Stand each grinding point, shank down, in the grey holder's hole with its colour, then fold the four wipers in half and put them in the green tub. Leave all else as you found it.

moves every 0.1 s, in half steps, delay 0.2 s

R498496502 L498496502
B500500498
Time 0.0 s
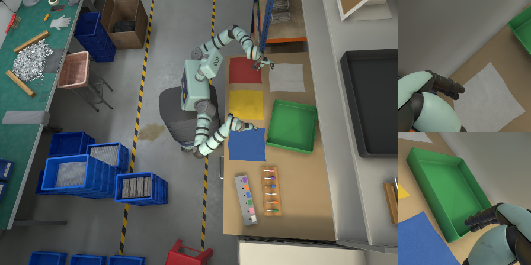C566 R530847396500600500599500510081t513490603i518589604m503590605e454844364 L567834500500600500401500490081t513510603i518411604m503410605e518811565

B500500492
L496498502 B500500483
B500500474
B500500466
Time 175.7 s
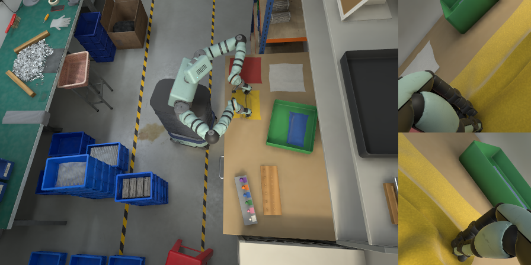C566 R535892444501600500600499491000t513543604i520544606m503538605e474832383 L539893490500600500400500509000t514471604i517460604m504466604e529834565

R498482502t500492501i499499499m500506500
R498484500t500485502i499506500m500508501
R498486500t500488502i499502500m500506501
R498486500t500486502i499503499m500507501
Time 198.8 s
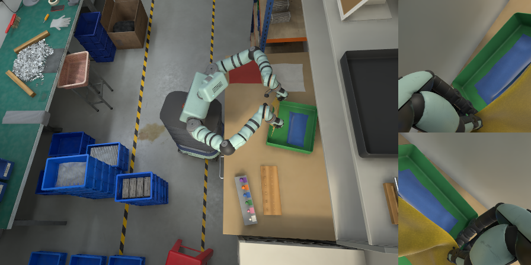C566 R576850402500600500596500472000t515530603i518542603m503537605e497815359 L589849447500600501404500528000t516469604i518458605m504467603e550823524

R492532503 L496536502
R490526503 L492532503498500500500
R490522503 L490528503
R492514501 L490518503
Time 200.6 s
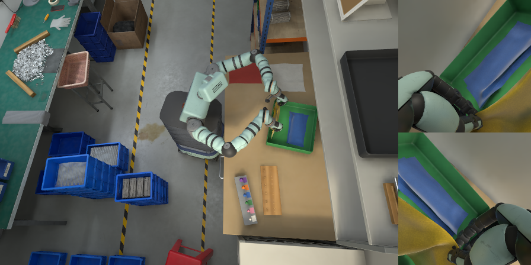C566 R578864401498600501596502472000t515530603i518542603m503537605e499821358 L591863446498600501404498528000t516469604i518458605m504467603e552831524

R516510495502500502500 L516510495500500502500
R516510495502500502500 L516512495500500502500
R516512495500500502500 L518512495500500502500
R516514495500500502500 L516512495502500502500
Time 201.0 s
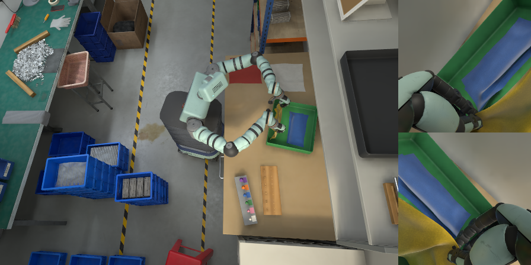C566 R582867400496600502596504472000t515530603i518542603m503537605e502824360 L596867444496600501404496528000t516469604i518458605m504467603e553833522

R516514495500500502500 L516512495502500502500
R516512495502500504500 L514514495500500504500
R514514495 L514514497
R514514495500500502500 L516514497502500502500
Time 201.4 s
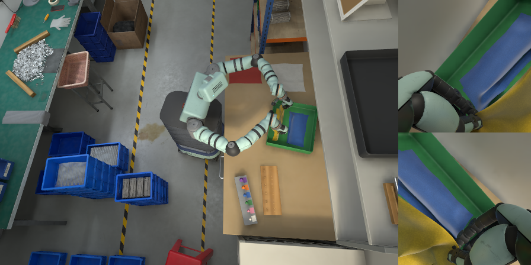C566 R586870399494600502596506472000t515530603i518543603m503537605e505827362 L600870443494600502404493528000t516469604i518458605m504467603e554836519

R514514495500500502500 L514514495502500502500
R514514495502500502500 L514514495500500502500
R514516497502500502500 L514514497500500502500
R512516497500500502500 L512516497502500502500
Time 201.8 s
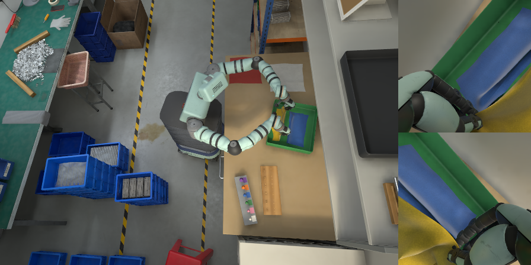C566 R590874398491600503596509472000t515530603i518543603m503537605e507830364 L604874442491600503404491528000t516469604i518458605m504467603e554838515

R512516497500500502500 L512516497502500502500
R512516497500500502500 L512516497500500502500
R512516497500500502500 L510518497500500502500
R510516497500500502500 L510518497500500502500
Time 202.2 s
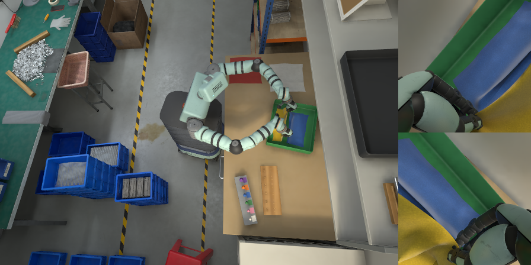C566 R594879397489599503595512472000t515530603i518543603m503537605e510833366 L607879441489599504405488528000t516469604i518458605m504467603e555841512

R510518497502500502500 L510518497500500502500
R510518497502500502500 L512516497502500502500
R510518497500500502500 L510516497502500502500
R508518497500500502500 L508518499500500502500
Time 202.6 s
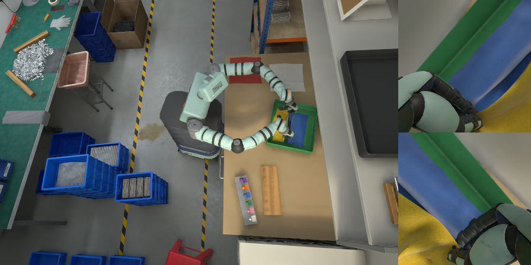C566 R597883396487599504595514472000t515530603i518543603m503537605e512837369 L610883440487599504405486528000t516469604i518458605m504467603e555844509

R506516498502500502500 L508516499500500502500
R506512498502500502500 L506514498500500504500
R504508498500500502500 L502508500
R500504500 L500504500
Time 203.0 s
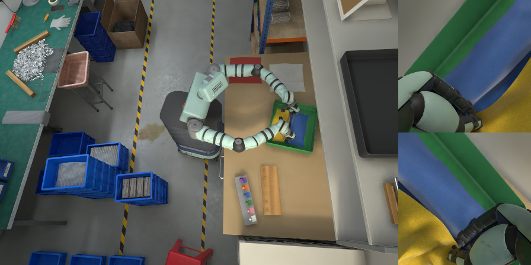C566 R599888395485599505595516472000t515530603i518543603m503537605e514840371 L613888439485599504405484528000t516469604i518458605m504467603e555846506

L498500500502500500500
hold
hold
hold
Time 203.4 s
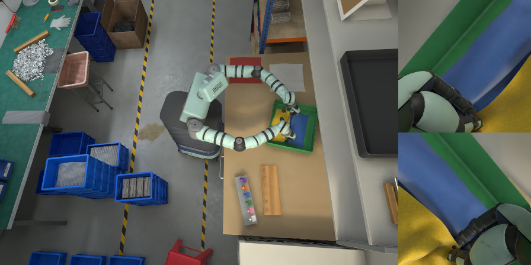C566 R600889395484599505595517472000t515530603i518543603m503537605e514840372 L614889439483598505406482528000t516469604i518458605m504467603e554847504

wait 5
R496496500t501525488i499486493m501491494 Lt501472486i498519490m501504497
Rt499516495i499494497m501499497 Lt499482493i499509495m500497499
R496496502t498504500i500502501m500508500 Lt497496499i500498499m500489502
R496496502t498499502i501505502m500510501 Lt497501500i500494500m499485502
Rt497498501i501504501m499509500 Lt496503501i500495500m500486503
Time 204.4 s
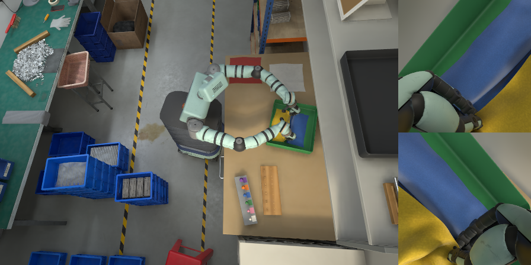C566 R600889395484599505595517472000t515531603i517544604m504540605e514840372 L614889439483598505405483528000t516468604i518457605m504465603e555847504

Ri501503501 Li500496500m500489502
Rt499497500i500504500m500504500 L498496502t499504500i500496500
R498494500i500503500m500503500 L498494502m500498500
Rt500495500i500505500m500505501 Lt500505500i500496500m500498499
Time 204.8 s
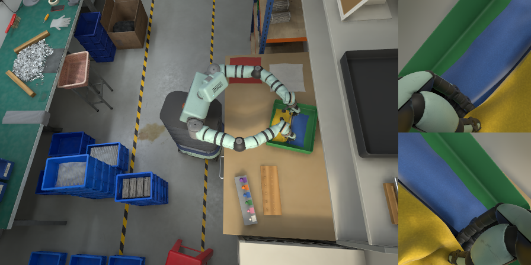C566 R600889395484599505595517472007t513530604i518549606m503550605e514840372 L614889439483598505406483528008t512470605i518451605m504449606e555847504

R498494500 L498494502
R498492500t500495500i500505500m500504500 L500492500t500505500i500495500m500496500
R498490500m500503500 L498490500
R498488500t500496500i500504500m500504500 L498488502t500505500i500495500m500495500
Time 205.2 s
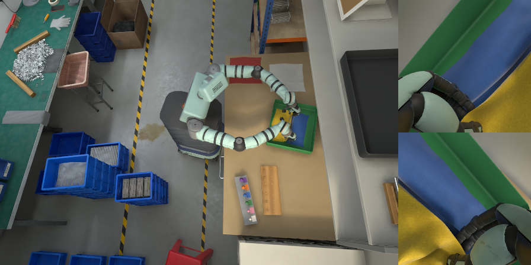C566 R600888395484599505595517472017t512525604i518554605m503554606e514840372 L614889439483598505406483528016t512475604i518447605m504446605e554846504

R498486500t500496500i500504500 L498486502
R498484502t500495500i500504500m500504500 L498484500t500505500i500495500m500495500
R498484502t500495500i500504500m500504500 L498482500t501504500m500496500
R498482500i500504500m500504500 L498480500t501505500i500496500m500496500
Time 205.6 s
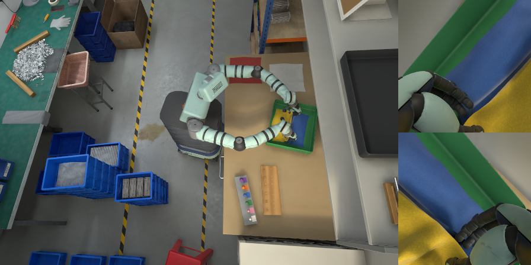C566 R601886394484599505595517472026t512521604i518559605m503559605e515839373 L614887439483598505406482528026t512480604i518441605m503441605e554845503

R498480500t501496500i500504500m500504500 L498482502t500504500i500496500m500496500
R496482502t501496500i500504500m500504500 L496484502t500505500i500496500m500496500
R496484502t500496500i500504500m500504500 L496484502i500497500m500497500
R496488500t500497500 L496486502i500498500m500498500
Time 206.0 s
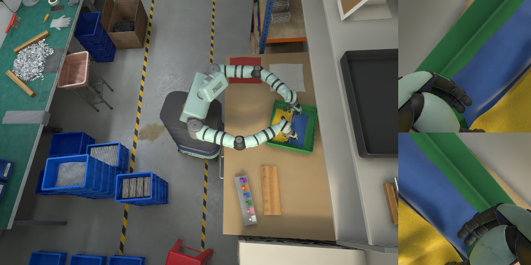C566 R601883395484599505595517472036t513516604i518564605m503564606e515838373 L615883439483598505405483528036t513485604i518436605m503436605e554844503

Ri500501500
hold
hold
R496496502m500499500 L496498502
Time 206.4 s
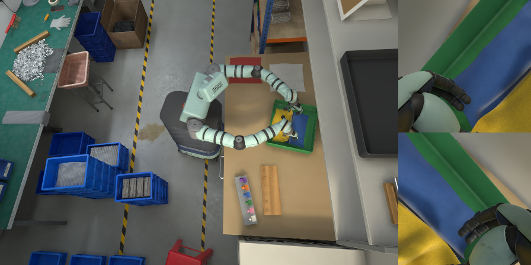C566 R601882394484599505595517472042t513512604i518567605m503567606e515837373 L615882439483598505406483528042t513488604i518434605m503433605e554843502

R492496503t500502500i500498500m500498500 L496498504498500498500
R488496505500500498500t500506500i500496500 L493498508498500494500
R483496507498500496500t500502500i500498500m500497500e495492492 L491500511499500492500
R479496509498500496500t500504500i500497500 L489502513497500492500
R477494508498500494500t501513497i500491498m500494498 L489502515497500492500
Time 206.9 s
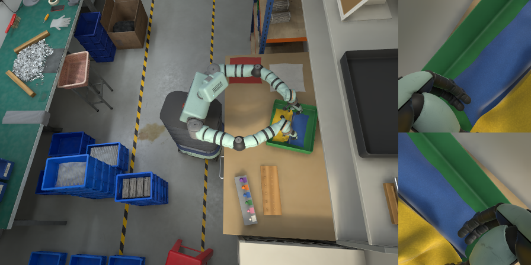C566 R599882395485599504595515472036t513516604i518564605m503565606e513836371 L614882440487599504405486528042t513488604i518434605m503433605e555843507

R477496510498500494500t500503500i500496500m500496500 L491502515497500492500
R477498508498500496500t500507499i500495499m500496499 L491502513497500492500
R479498509498500496500t499497501i500501501m500499501 L493504510497500490500
R479498509498500494500t500501500i500499500m500499500 L493506508497500490500
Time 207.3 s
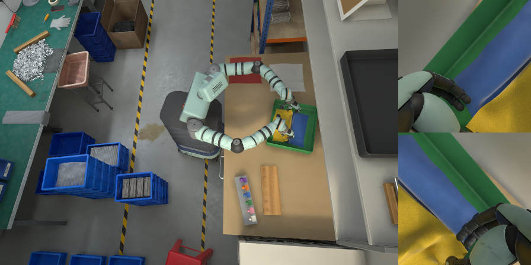C566 R595882397490599503595511472024t513522604i518558605m503560605e510833367 L613883443494600502404494528042t513488604i518434605m503433605e555844514

R479500509500500494500t501510497i500492498m500496499 L494508506499500490500
R479504509500500496500t500502501i500496500m500496500 L496508506499500490500
R479506509498500496500i500498501m500496501 L500506504497500492500
R479506509498500494500t500501500i500499500m500499500 L504504502497500492500
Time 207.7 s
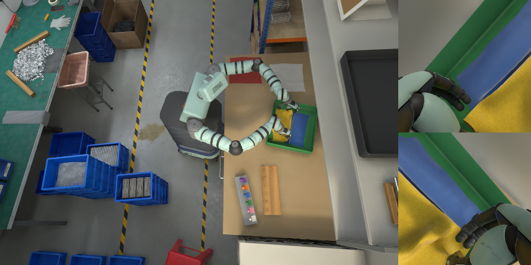C566 R591882399494600502596506472014t513528603i518553604m503556604e508833363 L612886444502600500404502528042t513488604i518434605m503433605e555846519

R479506509498500494500t501516495i499490497m500495498 L510504499497500492500
R481506509498500496500t500503500i500497500m500495500 L514502495497500492500
R483508507498500496500t500501500i500499500m500499500 L518500495499500492500
R486510505t499493503i500504502m500501501 L520498495499500492500
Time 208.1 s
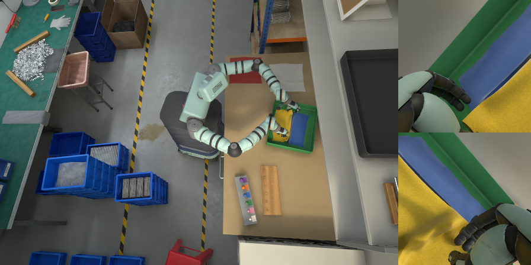C566 R587884401498600501596502472003t514534602i517548604m503552604e506832361 L615887444508600497404509528042t513488604i518434605m503433605e555848519

R490512503500500498500t500497501i500502501m500500501 L521498493498500494500
R492514503t501506498i500496499m500497499 L521498493
R492516501t500501500i500498500m500498500 L519498493498500498500
R494514502t500501500 L514496495498500496500
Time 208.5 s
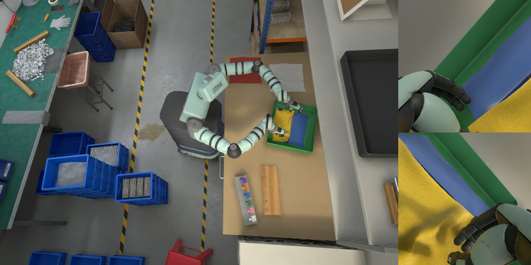C566 R585888402500600500596500472008t513530604i518550605m503551605e505833359 L620888442512599497405512528042t513488604i518434605m503433605e555849516

R496506502t500507498i500496498m500497499 L510496499
R498502502t499499501i500499500m500498500 L506496498
Rt500503499i500497499m500498499
Rt501513495i499491497m500495498
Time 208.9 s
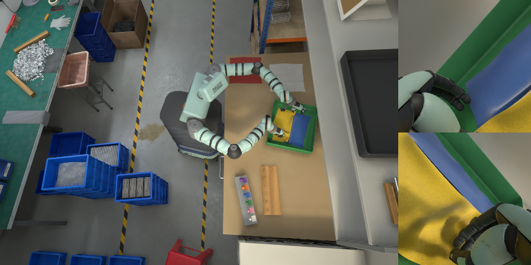C566 R585890402500600500596500472000t513535603i518546604m503548604e506835359 L624888441513599496405514528042t513488604i518434605m503433605e555850514

Rt500499500i500502500m500501500
Rt501507497i500496498m500498499
Rt500494503i501502502m500501502
R496498500t501500500i500500501m500500501
Rt500498501i500501500m500501501
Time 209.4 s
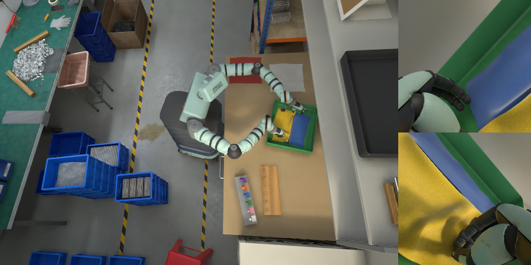C566 R585891402500600500596500472000t513537602i517546604m503546604e506835359 L624888441513599496405514528042t513488604i518434605m503433605e555850514

Rt500497501i500501500
hold
R498498500
R496498500
R494498498
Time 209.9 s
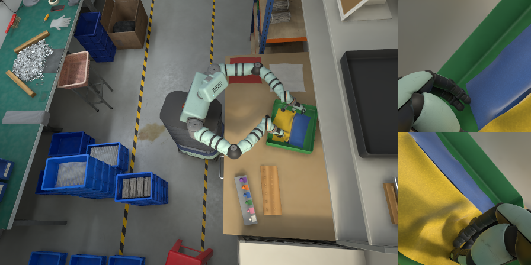C566 R585891402500600500596500472003t513532604i518548605m503547605e506835359 L624888441513599496405514528042t513488604i518434605m503433605e555850514

R494496496
R492496495
R490498495
R490498493
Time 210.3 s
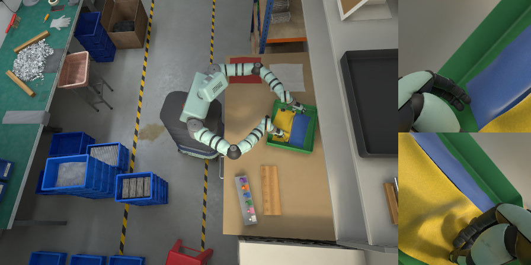C566 R584891401500600500596500472003t513532604i518548605m503547605e505835358 L624888441513599496405514528042t513488604i518434605m503433605e555850514

R490498493
R492498493
R492498493
R490498495
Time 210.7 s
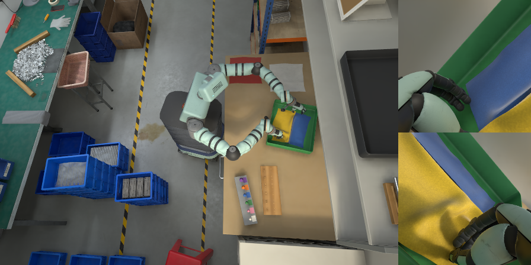C566 R582891399500600500596500472003t513532604i518548605m503547605e503835356 L624888441513599496405514528042t513488604i518434605m503433605e555850514

R490498495t500499500
R492498495
R494498496
R494498496i500499500
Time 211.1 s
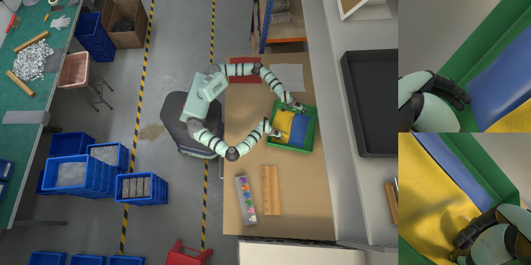C566 R581891398500600500596500472003t513532604i518548605m503547605e502835355 L624888441513599496405514528042t513488604i518434605m503433605e555850514

hold
hold
hold
R498494500t499498500 L498490502
R498490500i500501501m500502501 L498482502500500502500
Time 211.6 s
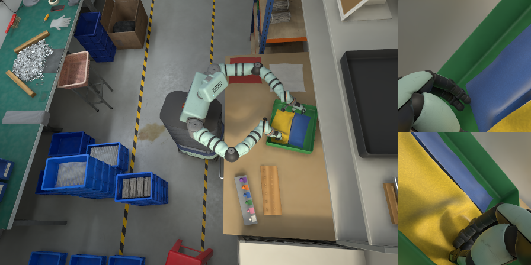C566 R580891397500600500596500472003t513532604i518547605m503547605e502835354 L624888441513599496405514528042t513488604i518434605m503433605e555850514

R498480502i500501500 L496470502502500504500
R496470502498500500500t500498500i500502500m500502500 L492458501502500504500t500501500i500499500
R496462502 L485452507502500504500
R498458502t501498500i500503500m500502500 L477450510502500506500i500499500m500499500
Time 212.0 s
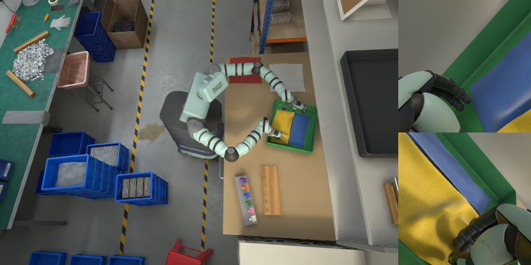C566 R580888397500600500596500472006t512530604i518548605m503549605e501833355 L623882441511599497405512528042t513488604i518434605m503433605e555847513

R498460504t500497500i500504500m500503500 L469452514502500506500e497472510
R498460506t500498500i500503500 L463454517502500504500t500501500i500499500m500498500e497470518
R495458508t500495500i500505500m500505500 L459462519502500504500m500499500
R495460510t500498500i500502500m500503500 L457470519502498506500
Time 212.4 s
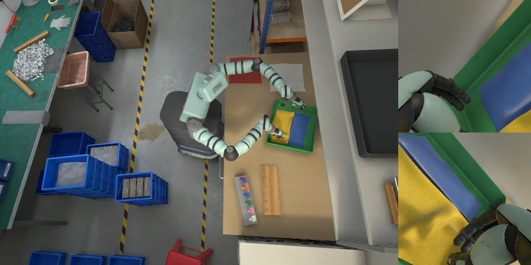C566 R580879398500600500596500472012t512527604i518552605m503552605e501829355 L617872444508600498404508528044t513489604i518433605m503432605e555840517

R495462510t500494500i500506500m500506500 L452480521502496506500
R493464510t500498500i500502500m500502500 L448488522500494504500
R489470515500498500500t500494500i500505500m500505500 L446492522500494502500
R482478521500496500500t500498500i500502500m500502500 L444494524502494502500
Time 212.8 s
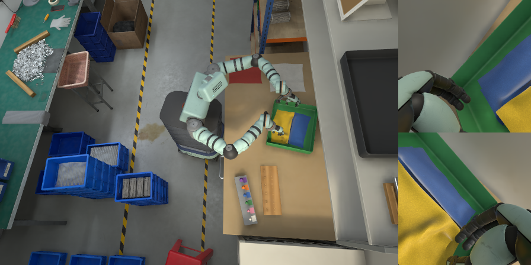C566 R579871400500600500596500472022t512522604i518557605m503557605e500825357 L607868449505600498403505525045t513489604i518432605m503432605e553837524

R478484525500494500500t500495500i500505500m500505500 L444496524502494502500
R476490526500492500500t500498500i500502500m500502500 L446496522500494502500t500501500i500499500m500499500
R474494528500492500500t500496500i500504500m500504500 L446496522500492504500
R472494528500492500500i500502500m500502500 L444496524502492504500
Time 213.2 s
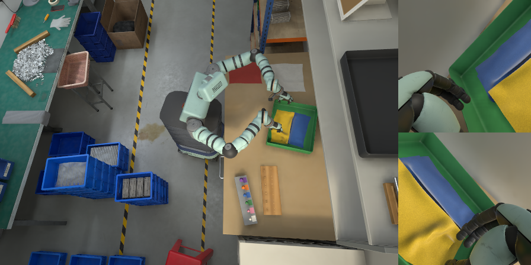C566 R575868405500600499597500476030t512518604i518561605m503561605e499823357 L595867454504600499402504521045t512489604i518432605m503432605e551834532

R472494528500492500500t501496500i500503500m500503500 L444496524502494502500
R472494530500492500500 L444496522500494502500
R472494530500492500500t500497500i500503500m500503500 L446494522500494504500
R472494528500492500500t500498500 L446494522502494504500
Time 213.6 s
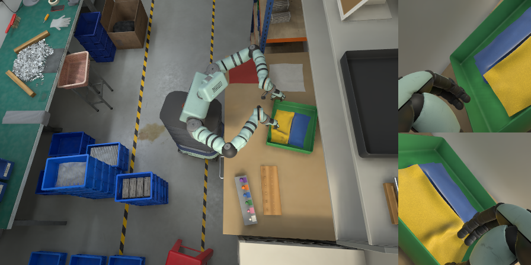C566 R570868412500600499598500482037t513515604i518564605m503564605e499821358 L583867459503600499401503516046t512490604i518431605m503431605e549830538

R474494528500492502500t500497500i500503500m500503500 L444496524502492502500
R474494528502492502500 L444496522500492502500
R476494524502492500500t500497500i500503500m500502500 L450496521500494504500
R478496521500494500500m500502500 L459496517502496502500
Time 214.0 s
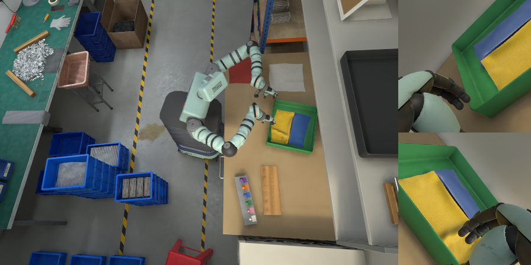C566 R564867418500600500599500488043t513512604i518567605m503567605e499819358 L571867464502600499401502511046t512490604i518431605m503431605e546825542

R483496515500496500500 L471496510502498502500
R489496509t500499500 L481496507500498502500
R496496504500498500500
hold
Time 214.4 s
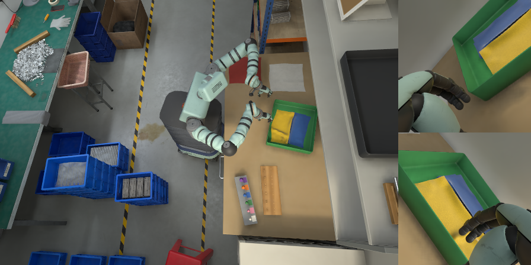C566 R561867422500600500600500492047t513510604i518569605m503569605e499818359 L565867467500600500400500508046t512490604i518431605m503431605e544823545

R498498500
hold
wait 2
B499502500
B496508500
